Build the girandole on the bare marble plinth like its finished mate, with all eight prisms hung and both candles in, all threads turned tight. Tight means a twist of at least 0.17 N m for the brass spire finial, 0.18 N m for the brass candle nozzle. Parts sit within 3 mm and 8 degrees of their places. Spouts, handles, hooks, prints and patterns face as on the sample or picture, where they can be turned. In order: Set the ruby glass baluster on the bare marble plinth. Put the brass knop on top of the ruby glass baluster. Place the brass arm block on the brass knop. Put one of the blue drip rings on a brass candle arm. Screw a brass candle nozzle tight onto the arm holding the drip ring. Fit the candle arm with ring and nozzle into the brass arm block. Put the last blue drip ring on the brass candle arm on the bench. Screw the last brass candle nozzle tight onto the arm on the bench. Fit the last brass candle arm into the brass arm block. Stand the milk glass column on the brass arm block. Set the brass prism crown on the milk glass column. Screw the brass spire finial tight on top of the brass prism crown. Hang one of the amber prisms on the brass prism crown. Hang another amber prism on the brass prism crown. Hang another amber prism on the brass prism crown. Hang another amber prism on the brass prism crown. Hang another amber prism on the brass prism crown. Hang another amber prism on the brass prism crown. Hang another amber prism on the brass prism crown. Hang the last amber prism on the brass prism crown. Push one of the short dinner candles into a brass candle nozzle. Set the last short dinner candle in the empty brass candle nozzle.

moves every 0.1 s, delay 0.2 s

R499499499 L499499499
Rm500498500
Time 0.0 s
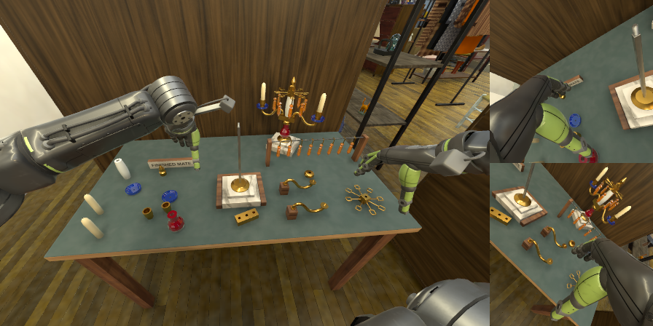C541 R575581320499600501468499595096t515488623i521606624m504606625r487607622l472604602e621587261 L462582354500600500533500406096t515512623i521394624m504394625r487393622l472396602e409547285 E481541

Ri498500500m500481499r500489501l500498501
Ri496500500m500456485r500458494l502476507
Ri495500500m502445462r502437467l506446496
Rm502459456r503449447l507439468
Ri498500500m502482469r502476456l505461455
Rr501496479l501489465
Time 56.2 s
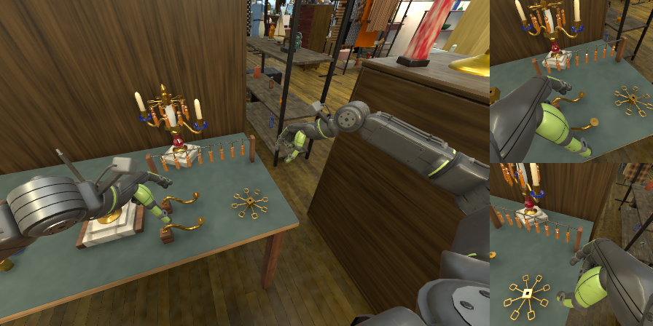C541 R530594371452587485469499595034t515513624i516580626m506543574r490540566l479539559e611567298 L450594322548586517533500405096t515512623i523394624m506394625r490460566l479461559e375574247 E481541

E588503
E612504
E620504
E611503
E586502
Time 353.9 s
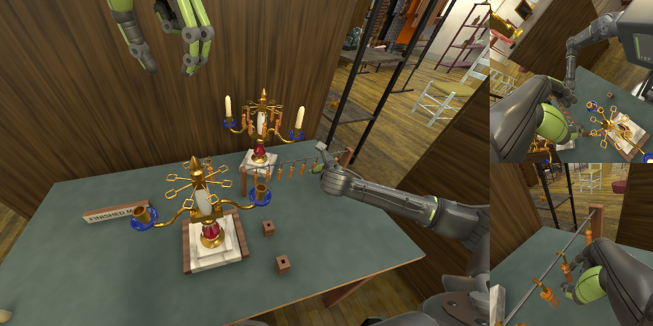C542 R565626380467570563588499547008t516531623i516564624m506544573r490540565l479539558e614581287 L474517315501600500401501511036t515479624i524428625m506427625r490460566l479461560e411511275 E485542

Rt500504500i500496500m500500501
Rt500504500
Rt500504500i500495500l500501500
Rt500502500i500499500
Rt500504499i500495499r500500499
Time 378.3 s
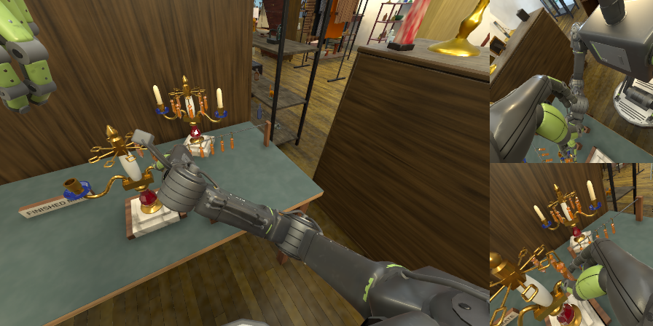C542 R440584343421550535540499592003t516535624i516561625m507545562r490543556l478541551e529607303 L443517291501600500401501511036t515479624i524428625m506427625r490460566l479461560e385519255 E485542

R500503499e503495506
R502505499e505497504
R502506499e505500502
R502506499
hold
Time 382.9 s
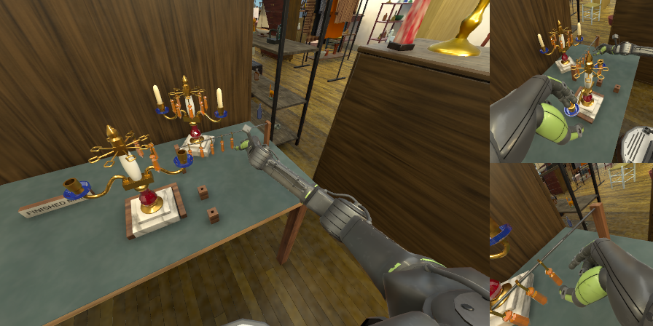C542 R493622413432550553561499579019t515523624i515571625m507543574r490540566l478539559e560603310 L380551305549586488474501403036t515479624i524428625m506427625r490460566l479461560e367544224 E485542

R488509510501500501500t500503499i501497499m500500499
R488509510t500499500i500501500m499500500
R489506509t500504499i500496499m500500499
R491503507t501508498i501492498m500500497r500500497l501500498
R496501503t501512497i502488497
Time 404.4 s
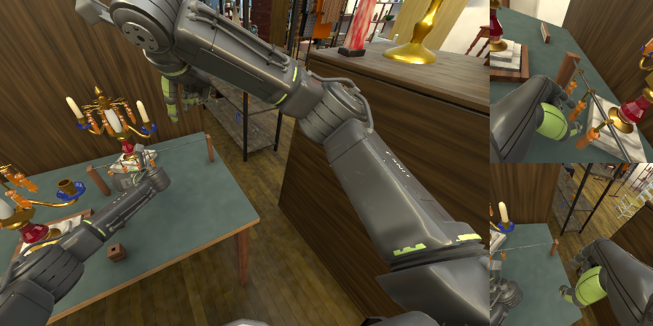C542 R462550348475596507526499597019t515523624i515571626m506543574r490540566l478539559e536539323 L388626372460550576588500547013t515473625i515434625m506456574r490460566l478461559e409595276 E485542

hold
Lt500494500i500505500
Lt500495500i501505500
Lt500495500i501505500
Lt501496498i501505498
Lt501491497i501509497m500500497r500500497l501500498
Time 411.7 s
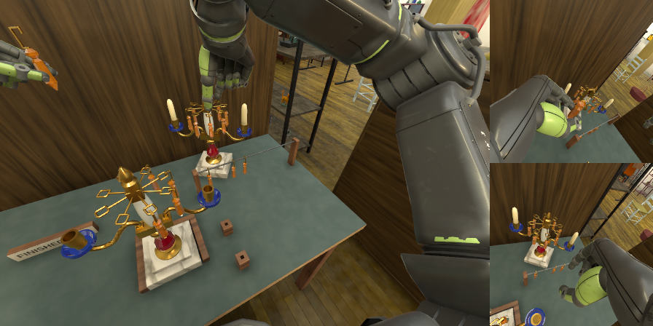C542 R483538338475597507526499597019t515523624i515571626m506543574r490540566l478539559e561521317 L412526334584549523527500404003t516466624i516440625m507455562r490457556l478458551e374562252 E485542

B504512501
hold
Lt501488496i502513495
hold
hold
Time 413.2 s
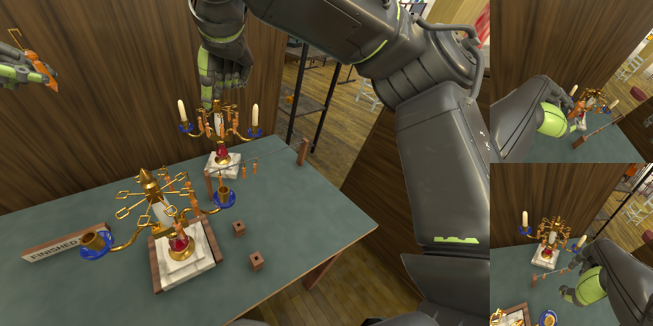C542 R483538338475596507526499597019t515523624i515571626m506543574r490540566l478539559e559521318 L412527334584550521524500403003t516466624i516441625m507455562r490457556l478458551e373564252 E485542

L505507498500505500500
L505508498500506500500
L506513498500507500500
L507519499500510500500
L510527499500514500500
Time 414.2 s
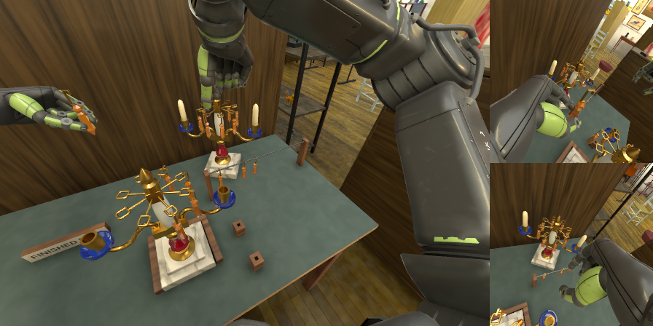C542 R483538338475596507526499597019t515523624i515571626m506543574r490540566l478539559e559521318 L420553331585549482479500402003t516466624i516441625m507455562r490457556l478458551e379577257 E485542

L519546495500523500500
L521544494501523500500
L522539491500520501500
L522532489500515501500
L521521486500509501500
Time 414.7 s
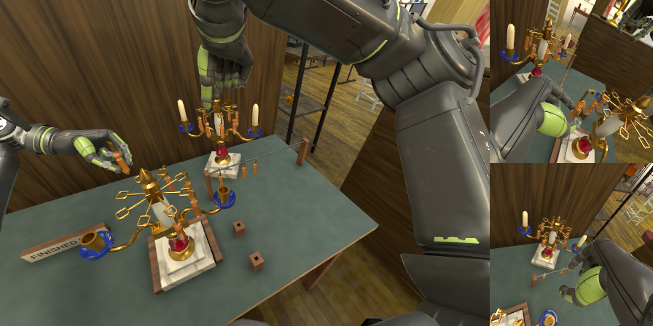C542 R483538338475596507526499597019t515523624i515571626m506543574r490540566l478539559e559521317 L430577327570549449441500420003t516466624i516441625m507455562r490457556l478458551e388586265 E485542

L519509485
L511502490
hold
hold
hold
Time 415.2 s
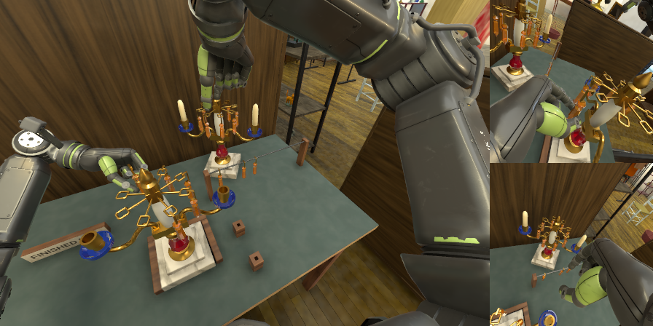C542 R483538338475596507526499597019t515523624i515571626m506543574r490540566l478539559e559521318 L437584322565550443434500425003t516466624i516441625m507455562r490457556l478458551e390591263 E485542

hold
hold
hold
L501498499
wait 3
L504499495501500500500
L508499492e496502494
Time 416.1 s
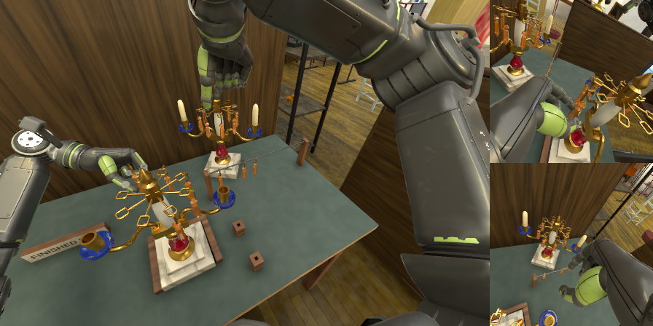C542 R483538338475596507526499597019t515523624i515571626m506543574r490540566l478539559e559521317 L437584322565550443435500424003t516466624i516441625m507455562r490457556l478458551e390591263 E485542

L510499491501500500500
L509499491502501501500
L507499493
L505500496
L503503498
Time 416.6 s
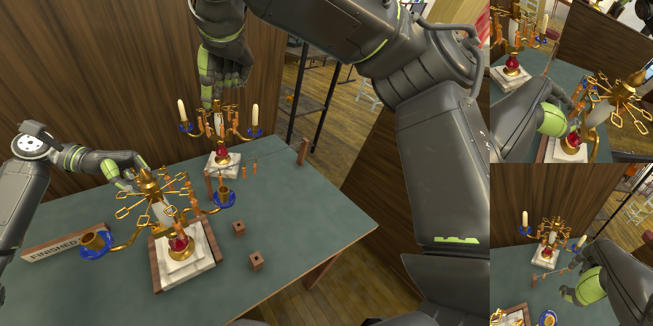C542 R483538338475596507526499597019t515523624i515571626m506543574r490540566l478539559e559521317 L440584318565552444434501425003t516466624i516441625m507455562r490457556l478458551e388592260 E485542

L501505499
L500506500
L500506500
hold
hold
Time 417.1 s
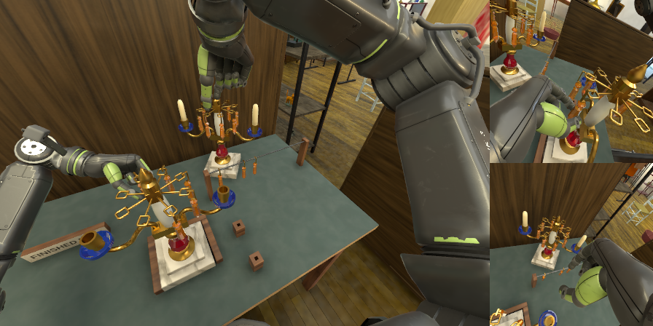C542 R483538338475596507526499597019t515523624i515571626m506543574r490540566l478539559e559521317 L441586318565552444434501425003t516466624i516441625m507455562r490457556l478458551e389594259 E485542

L501499499
hold
Lt500490497i501509497
Lt500497499i500503499
Lt500501500i500499500
Lt500503500i500497500
Lt500505500i500495500
Lt500511500i500489500m500501505r500502503l501502503
Lt500508500i499492500m500501504r501503504l501503505
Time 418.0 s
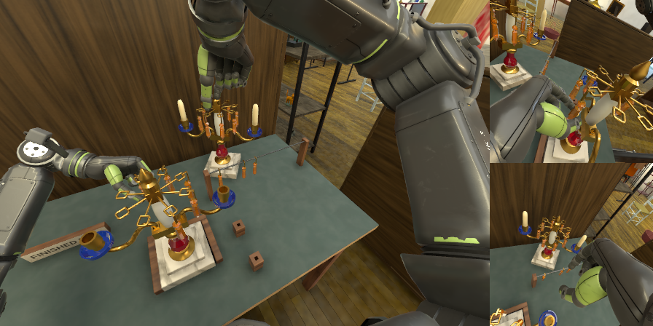C542 R483538338475596507526499597019t515523624i515571626m506543574r490540566l478539559e559521317 L441587318565552444434501425007t515469624i516438625m507455562r490457556l478458551e389594259 E485542

Lm500502508r500501505l501502506
Lm500501507r500501503
Lm500500506r500500502l500500504
L500499501m500500502r500500502l500500502
L492496508m499499502r500500502l500500502
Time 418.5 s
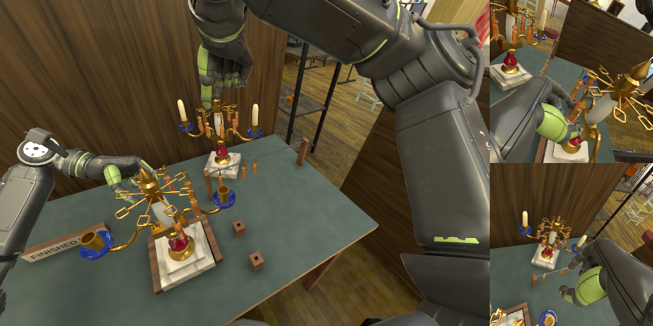C542 R483538338475596507526499597019t515523624i515571626m506543574r490540566l478539559e559521317 L441587318565552444434501425019t515477624i515429625m507457572r490459562l479461557e389594259 E485542

L483491516500499500500r500500502
L481481523502497502500r500500502
L486471527504495505500m500500501r500500502
L501462526507490510500r500500502
L517457522509485514500
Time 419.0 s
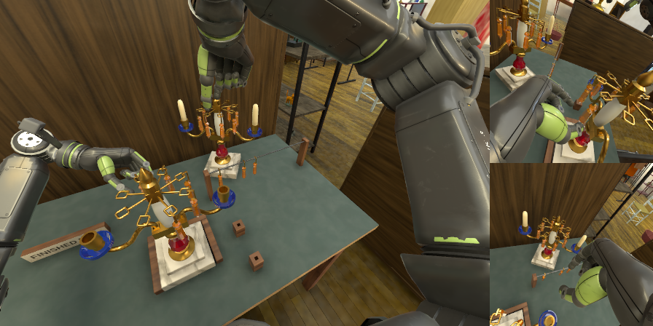C542 R483538338475596507526499597019t515523624i515571626m506543574r490540566l478539559e559521317 L434582326566554447436501423019t515477624i515429625m506457574r490460565l478461559e390585267 E485542

L527455519510483516500
L530457517509483516500
L529461515507484515500
L527465514506485514500
L522473511505488511500
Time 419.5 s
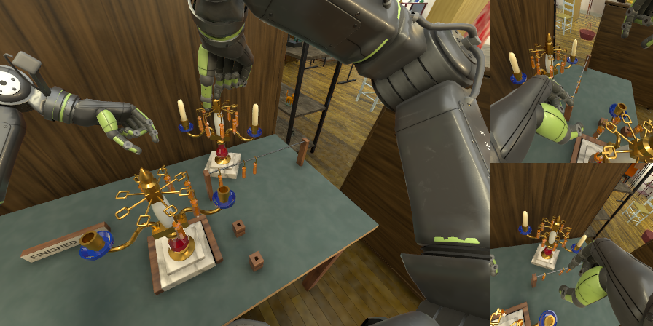C542 R483538338475596507526499597019t515523624i515571626m506543574r490540566l478539559e559521317 L444560339559577474459500409019t515477624i515429625m506457574r490460566l478461559e390570274 E485542

L516480508503492508500
L508489504501496504500
hold
hold
L500499498501500500500
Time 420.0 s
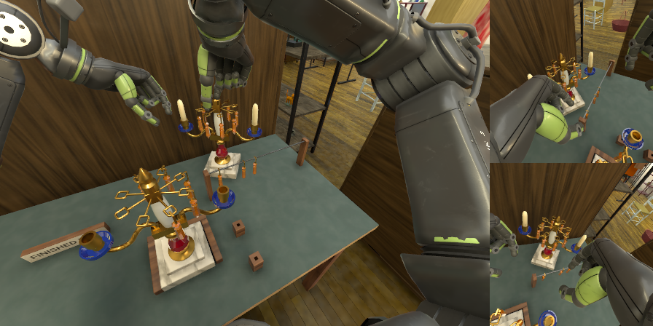C542 R483538338475596507526499597019t515523624i515571626m506543574r490540566l478539559e559521317 L451550345549586487475500403019t515477624i515429625m506457574r490460566l478461559e394561279 E485542

hold
L501499499 B499498501
B496493504
B493485509
B489476514
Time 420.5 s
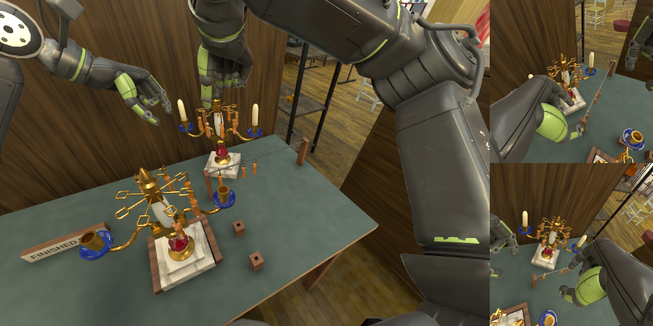C542 R483538338475596507526499597019t515523624i515571626m506543574r490540566l478539559e560521317 L452550344549586488475501403019t515477624i515429625m506457574r490460566l478461559e395561278 E485542

B485468518
B482461521
B479455525
B477450529
B475446531
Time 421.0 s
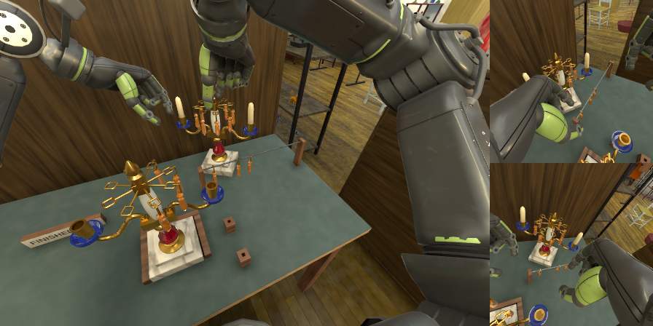C542 R483537338475596507526499597019t515523624i515571626m506543574r490540566l478539559e562521317 L452550344549586488475501403019t515477624i515429625m506457574r490460566l478461559e397561277 E485542

B474442533
B473439535
B472437536
B471436536
B471437536
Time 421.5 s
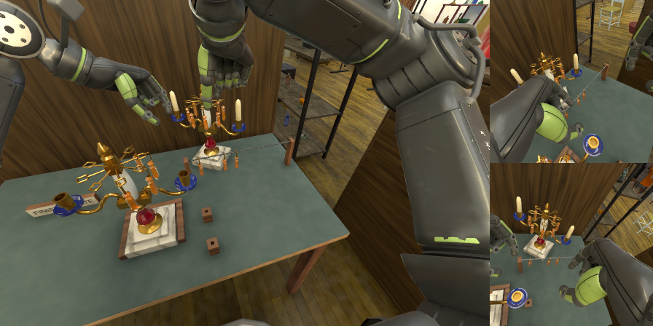C542 R483538338475596507526499597019t515523624i515571626m506543574r490540566l478539559e562521318 L452550345549586488475501403019t515477624i515429625m506457574r490460566l478461559e397561277 E485542

B473439535
B474442533
B475446530
B477451528
B480456525
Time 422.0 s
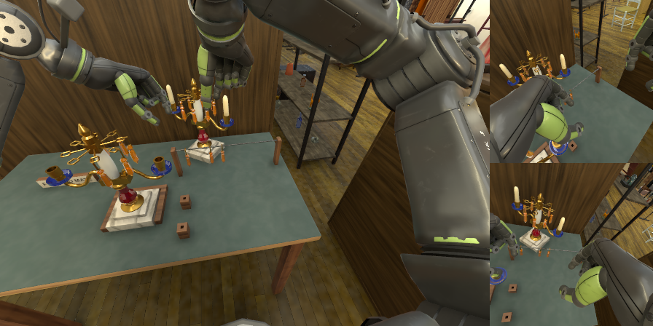C542 R483538338474596507526499597019t515523624i515571626m506543574r490540566l478539559e561521318 L451550345549586488475501403019t515477624i515429625m506457574r490460566l478461559e396561277 E485542

B483462522
B486470517
B489478513
B493485508
B497493504
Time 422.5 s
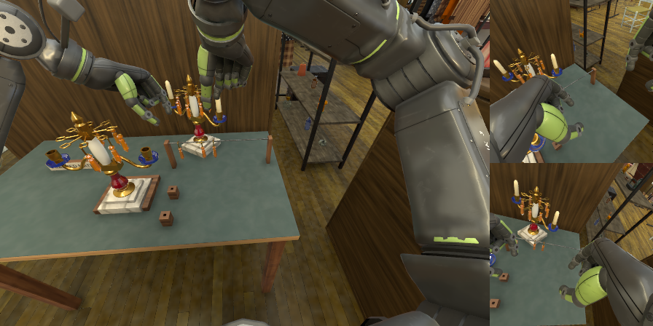C542 R482538338474596507526500597019t515523624i515571626m506543574r490540566l478539559e558521318 L451550345549586488475501403019t515477624i515429625m506457574r490460566l478461559e393561278 E485542

hold
hold
hold
hold
hold
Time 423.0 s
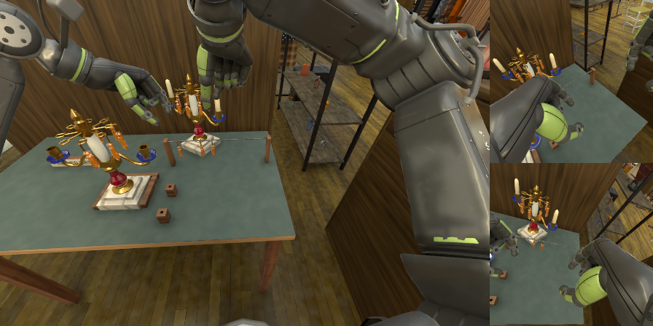C542 R483538338475596507526500597019t515523624i515571626m506543574r490540566l478539559e559521317 L451550345549586488475501403019t515477624i515429625m506457574r490460566l478461559e394561279 E485542

hold
hold
hold
E506500
E527500
E558500
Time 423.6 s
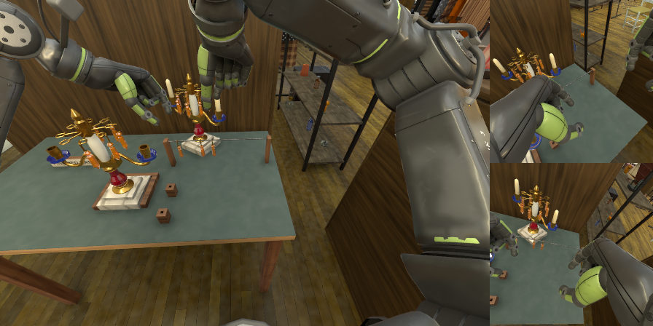C542 R483538338475596507526499597019t515523624i515571626m506543574r490540566l478539559e559521317 L452550345549586488475501403019t515477624i515429625m506457574r490460566l478461559e394561279 E485542

E584500
E593500
E579500
hold
hold
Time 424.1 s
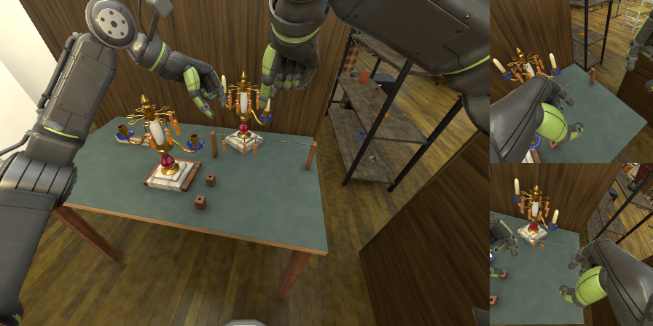C542 R521538337479596516557499582019t515523624i515571626m506543574r490540566l478539559e586521291 L494550354542586472443501418019t515477624i515429625m506457574r490460566l478461559e417561311 E505542

hold
hold
hold
hold
hold
L504507503499495499500t500495500i500504500
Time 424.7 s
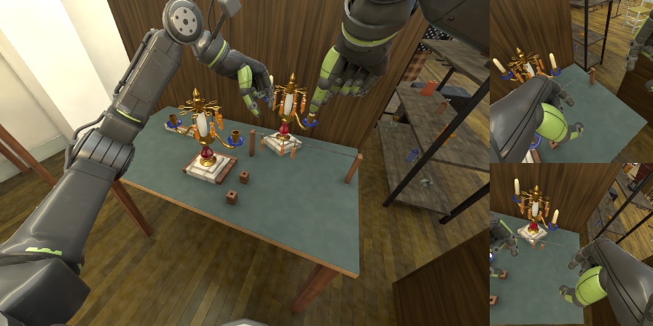C542 R534538333481596518567499575019t515523624i515571626m506543574r490540566l478539559e593521280 L509550353538586467434501425019t515477624i515429625m506457574r490460566l478461559e428561321 E512542

L508515508498489497500
L512523513497484496500t500499500i500502500
L514528516497481495500t500496499i500504499m500500499r500500499
L516532518497479493500t500501500i500499500m500499500r499500500
L517534519497477492500t500496499i500504499m500500499r500500499
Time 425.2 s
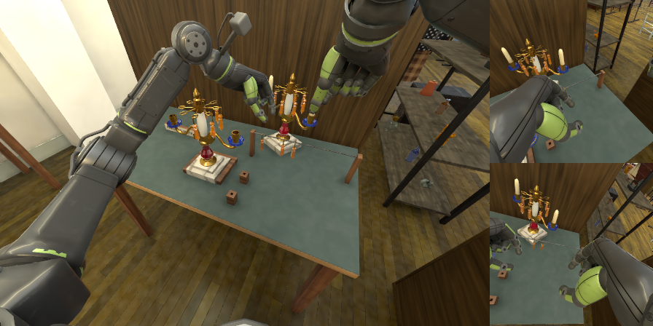C542 R534538333481596518567499575019t515523624i515571626m506543574r490540566l478539559e593521280 L515560359549583473451500413014t515474624i515432625m506457574r490460566l478461559e427568320 E512542

L518535520497476492500t500492498i501508498m500500497r500500497l501500498
L518536520498476492500t501488497i502512497
L517536519499476492500m500500497r500500497l501500497
L516538520500476492500t500507502i499493502m500500503r500500503l500500502
L514538520501476492500i498491503m500500502r500500502l500500502
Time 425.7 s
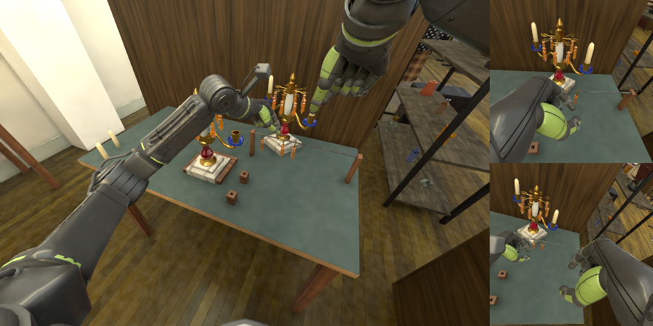C542 R534538333481596518567499575019t515523624i515571626m506543574r490540566l478539559e593521280 L524579372568573496494500400000t516462621i517443622m506457571r490460563l479461557e431582317 E512542

L512540521501476491500m500500502r500500502
L508542523502477491500m500500502r500500501l500500501e521530487
L504543523503478491500e521528485
L500543524504477491500e523527483
L496541523504477492500
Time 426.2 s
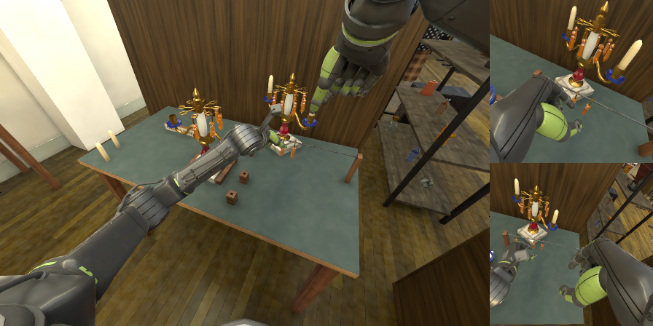C542 R534538333481596518567499575019t515523624i515571626m506543574r490540566l478539559e593521280 L530602385574561528536500407012t515472624i515434625m506457574r490460566l479461560e441598310 E512542

L492536521504478494500
L491528519504481495500
L499520517502488497500
L507513514501495499500
L507505508501498500500
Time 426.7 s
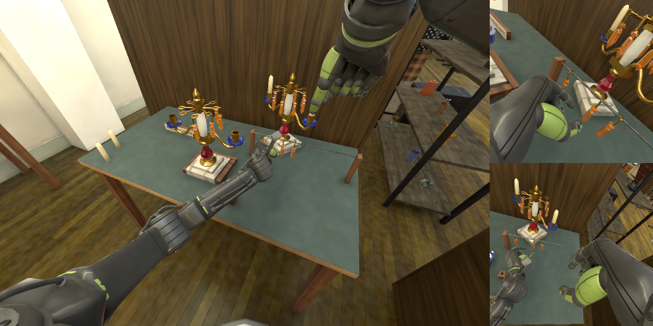C542 R534538333481596518567499575019t515523624i515571626m506543574r490540566l478539559e593521280 L528620397566551556565499424012t515473624i515434625m506457575r490460566l479461560e454607303 E512542

L502502502
hold
hold
hold
hold
L498498500
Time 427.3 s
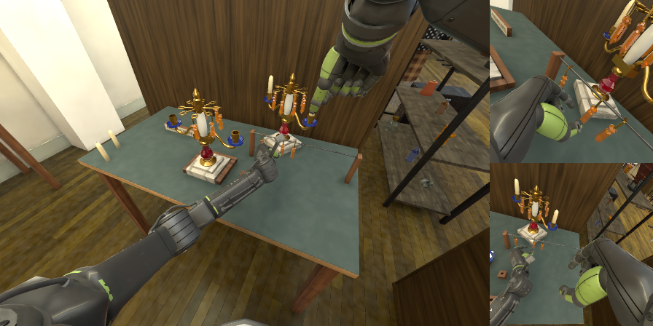C542 R534538333481596518567499575019t515523624i515571626m506543574r490540566l478539559e593521280 L530621400565550557566500425012t515473624i515434625m506457575r490460566l479461560e458606304 E512542

L498498501
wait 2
L499499499
hold
L502501501
L507506505
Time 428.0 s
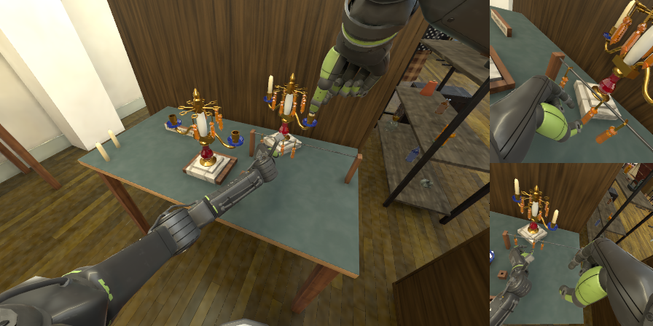C542 R534538333481596518567499575019t515523624i515571626m506543574r490540566l478539559e593521280 L529621400565550557566500425012t515473624i515434625m506457575r490460566l479461560e458606304 E512542

L511508509
L513509510e518486506
L513507509e517483508
L511505509e517484506
L507503506e514488504
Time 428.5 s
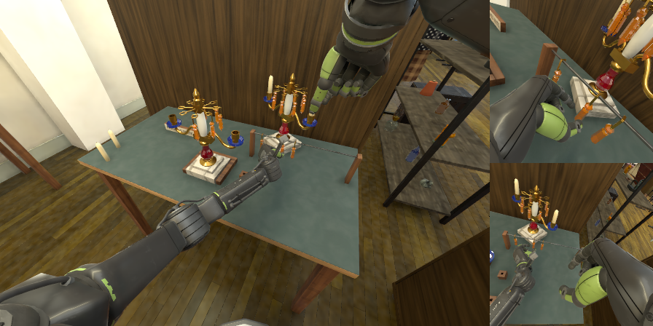C542 R534538333481596518567499575019t515523624i515571626m506543574r490540566l478539559e593521280 L535626405565550557566500425012t515473624i515434625m506457575r490460566l479461560e465600306 E512542

hold
hold
hold
hold
hold
hold
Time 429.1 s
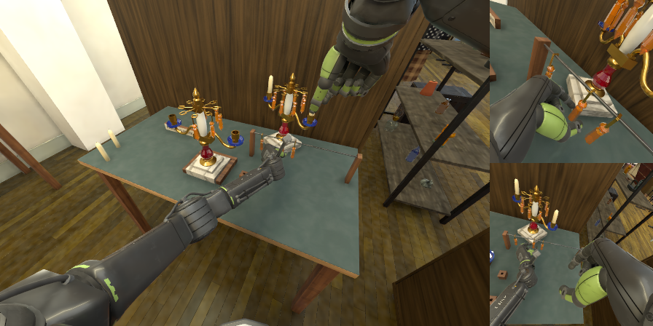C542 R534538333481596518567500575019t515523624i515571626m506543574r490540566l478539559e593521280 L537627407565550557566500425012t515473624i515434625m506457575r490460566l479461560e469597307 E512542

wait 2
Lt499495500i500505500
hold
Lt500495500i501505500
Lt500496500i500505500
Lt500496500i500505500
Lt500498499i500503499m500499499
Lt501493497i501507497m500500498r500500498l500500498
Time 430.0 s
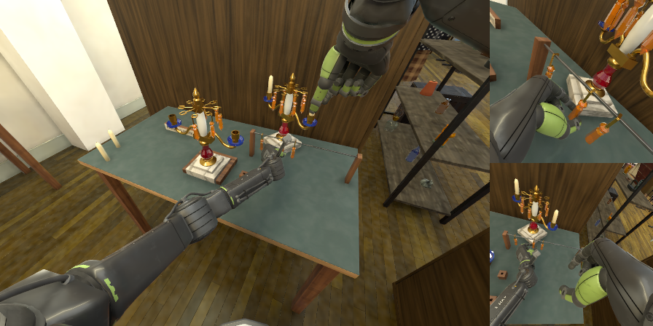C542 R534538333481596518567500575019t515523624i515571626m506543574r490540566l478539559e593521280 L537627407565550557566500425004t515468625i515439626m506457575r490460566l479461560e468597307 E512542

Lt501488496i502511496m500500497r500500497
Lt501487496i502511496m500500497l501500497
Li502511496m500500497r500500497
Li502512496m500500497r500500497l501499498
Lm500500497l501499498
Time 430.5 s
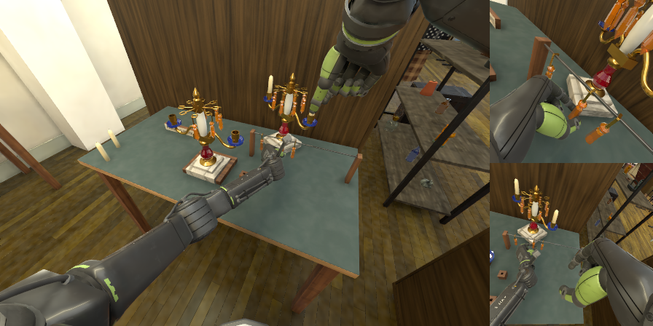C542 R534538333481596518567500575019t515523624i515571626m506543574r490540566l478539559e593521280 L537627407565550557566500425003t515467624i516441625m506456571r490460563l479461557e468597307 E512542

Lm500500497r500500497l500500498
L499496498m500500497l500500498
L499492498
L498490497m500500497r500499498l500499498e495497504
L497490495e491497505
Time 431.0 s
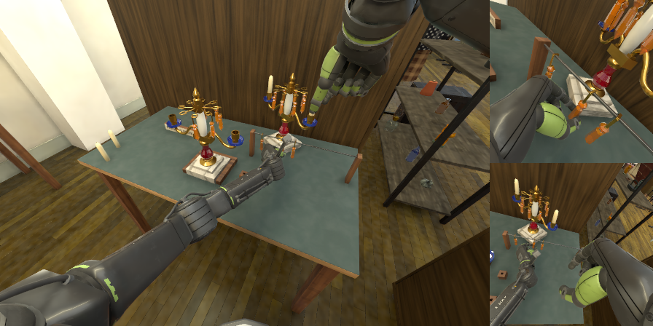C542 R534538333481596518567500575019t515523624i515571626m506543574r490540566l478539559e593521280 L537626406565550557566500425003t515467624i516441625m507456567r490460559l479460554e468598307 E512542

L496493492e489501502
L495497489t502488496m500499498r499499498l500499498e489506499
L493498485e485510497
L491497480e480513496
L483497476500501500500t502488497r500498499e471516494
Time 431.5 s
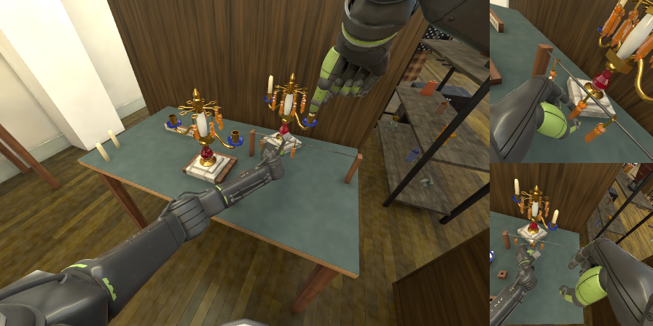C542 R534538333481596518567500575019t515523624i515571626m506543574r490540566l478539559e593521280 L535623403565550557566500425003t515466624i516441625m507456564r490459557l478459551e461600307 E512542

L472496475500503500500e460516493
L464494471e455518487
L461491465500500500500e456518483
L461489460500498500500e456515482
L461488459e457511482
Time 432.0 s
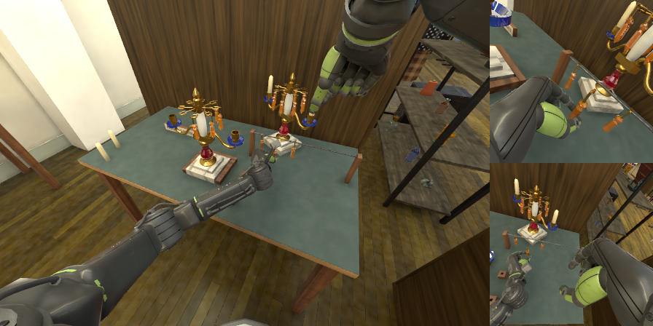C542 R534538333480596518567500575019t515523624i515571626m506543574r490540566l478539559e593521280 L522621389566550556565500424003t515466624i516441625m507455563r490457555l478458551e440609302 E512542

L460487461500498499500e457506482
L458485464e455500482
L454483469500501500500e451493482
L451480476500503500500e446485482
L449478484500505500500e443475482
